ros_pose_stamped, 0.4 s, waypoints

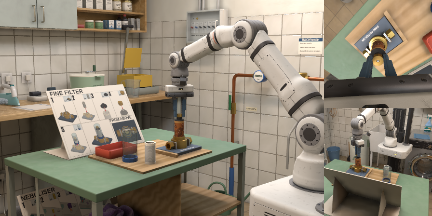R 700 0 167, 0 -1 -100, 45 89 0, 24. Camera -574 1091 441, 78 -61 -15, -62 -79 0
pose: {position: {x: 0.6998, y: 0.0003, z: 0.1666}, orientation: {x: 0.231, y: 0.973, z: -0.003, w: 0.002}}
gripper: {position: 0.0237}

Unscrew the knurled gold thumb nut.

pose: {position: {x: 0.6993, y: 0.0009, z: 0.1663}, orientation: {x: 0.234, y: 0.972, z: -0.003, w: 0.001}}
gripper: {position: 0.0390}
